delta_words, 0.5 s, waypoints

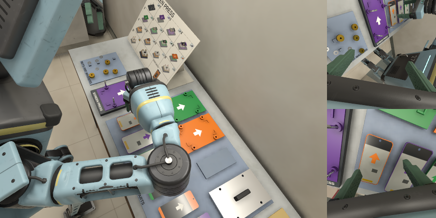R -23 715 438, 0 100 0, 87 0 -50, 88. L -226 561 777, 16 66 -73, -13 -72 -68, 110. Base. Camera 1631, 9 83 55, 99 -10 0

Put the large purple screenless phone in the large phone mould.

R right 23 down 7 near 77 cw 32 L right 0 B500500500
